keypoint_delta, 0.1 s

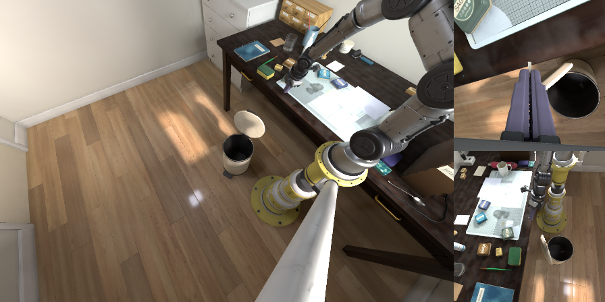R 314 572 651, 5 93 36, 12 36 -93, 1. Camera 1386, 0 89 45, 100 0 0

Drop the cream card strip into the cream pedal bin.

R459525491490499504488497513
